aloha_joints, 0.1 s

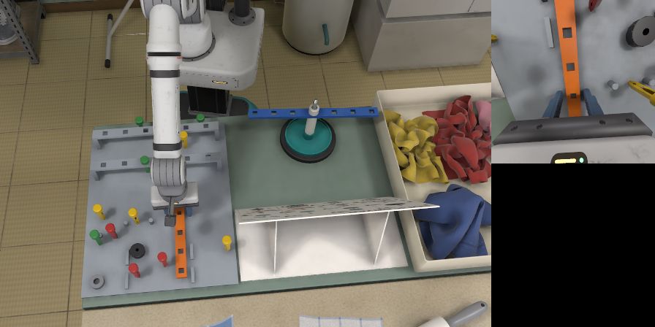R joints -8 41 92 0 48 -5, 643 82 22, 0 0 -100, 23 -97 0, 41. Torso joints 470. Camera 1157 313 1208, -50 -6 -87, -13 99 1
[-0.140, 0.714, 1.599, 0.001, 0.829, -0.093, 0.37, 0.470]

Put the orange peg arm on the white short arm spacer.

[-0.140, 0.714, 1.597, 0.001, 0.832, -0.092, 0.01, 0.470]
